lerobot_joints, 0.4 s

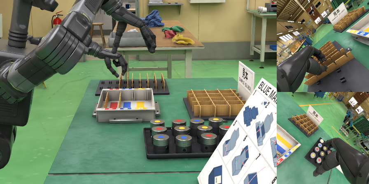R joints 144 55 -84 110 -84 99 -124, 447 -226 275, 0 0 -100, 100 0 0, 96, tips 15 -12 123, 21 106 124, 4 106 125, -13 107 122, -28 104 102. L joints 98 98 -80 127 70 -39 27, 482 372 67, 36 -6 -93, -91 21 -36, 13, tips 15 -33 125, 23 -61 125, 6 -61 125, -10 -40 66, -21 -39 60. Torso joints 149. Base. Camera 233 -1532 486, 17 95 -26, 98 -18 -2
{"right_j1.pos": 144.0, "right_j2.pos": 54.7, "right_j3.pos": -83.5, "right_j4.pos": 110.2, "right_j5.pos": -83.9, "right_j6.pos": 98.7, "right_j7.pos": -123.9, "right_grip.pos": 100, "right_thumb_x.pos": 15.0, "right_thumb_y.pos": -12.0, "right_thumb_z.pos": 123.1, "right_index_x.pos": 21.1, "right_index_y.pos": 105.6, "right_index_z.pos": 124.2, "right_middle_x.pos": 4.0, "right_middle_y.pos": 106.3, "right_middle_z.pos": 125.3, "right_ring_x.pos": -12.5, "right_ring_y.pos": 106.7, "right_ring_z.pos": 121.6, "right_little_x.pos": -28.1, "right_little_y.pos": 104.4, "right_little_z.pos": 102.2, "left_j1.pos": 97.6, "left_j2.pos": 97.7, "left_j3.pos": -79.7, "left_j4.pos": 126.9, "left_j5.pos": 70.2, "left_j6.pos": -39.5, "left_j7.pos": 26.5, "left_grip.pos": 14, "left_thumb_x.pos": 14.7, "left_thumb_y.pos": -33.0, "left_thumb_z.pos": 124.5, "left_index_x.pos": 23.4, "left_index_y.pos": -60.9, "left_index_z.pos": 125.2, "left_middle_x.pos": 6.0, "left_middle_y.pos": -61.0, "left_middle_z.pos": 125.2, "left_ring_x.pos": -9.6, "left_ring_y.pos": -40.2, "left_ring_z.pos": 65.8, "left_little_x.pos": -21.2, "left_little_y.pos": -39.0, "left_little_z.pos": 59.7, "t1.pos": 148.8, "forward.pos": 0.0, "left.pos": 0.0, "turn_left.pos": 0.0}

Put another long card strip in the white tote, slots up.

{"right_j1.pos": 144.0, "right_j2.pos": 54.7, "right_j3.pos": -83.5, "right_j4.pos": 110.2, "right_j5.pos": -83.9, "right_j6.pos": 98.7, "right_j7.pos": -123.9, "right_grip.pos": 100, "right_thumb_x.pos": 14.9, "right_thumb_y.pos": -12.0, "right_thumb_z.pos": 123.1, "right_index_x.pos": 21.1, "right_index_y.pos": 105.6, "right_index_z.pos": 124.3, "right_middle_x.pos": 3.9, "right_middle_y.pos": 106.3, "right_middle_z.pos": 125.3, "right_ring_x.pos": -12.6, "right_ring_y.pos": 106.7, "right_ring_z.pos": 121.6, "right_little_x.pos": -28.2, "right_little_y.pos": 104.3, "right_little_z.pos": 102.2, "left_j1.pos": 94.7, "left_j2.pos": 97.9, "left_j3.pos": -82.7, "left_j4.pos": 127.3, "left_j5.pos": 64.2, "left_j6.pos": -35.0, "left_j7.pos": 30.1, "left_grip.pos": 13, "left_thumb_x.pos": 14.7, "left_thumb_y.pos": -33.1, "left_thumb_z.pos": 124.5, "left_index_x.pos": 23.4, "left_index_y.pos": -61.0, "left_index_z.pos": 125.2, "left_middle_x.pos": 6.0, "left_middle_y.pos": -61.1, "left_middle_z.pos": 125.2, "left_ring_x.pos": -9.6, "left_ring_y.pos": -40.3, "left_ring_z.pos": 66.4, "left_little_x.pos": -20.8, "left_little_y.pos": -38.7, "left_little_z.pos": 59.2, "t1.pos": 148.8, "forward.pos": 0.0, "left.pos": 0.0, "turn_left.pos": 0.0}
